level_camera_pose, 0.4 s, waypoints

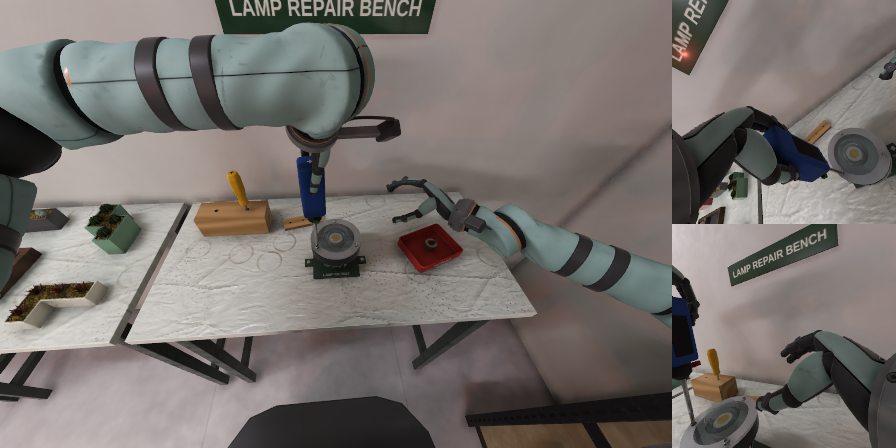R 129 337 362, -89 44 10, -7 -36 93, 63, tips 13 2 105, 18 77 105, 3 77 105. L -34 244 323, -4 100 -2, 29 0 -96, 35, tips 4 -13 104, 19 -60 106, 5 -62 106. Base. Head -4 40. Camera 535, 1 75 67, 100 -1 0
R532584341411544510493464593063t500500500i500500500m500500500 L492561331496600498529500404035t500500500i500500500m500500500 B500500500 E500500

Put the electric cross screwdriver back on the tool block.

R532584340411544510493464593063i500501500 L491559331496600499528500404020t511465489i498523492m498514495 B500501500
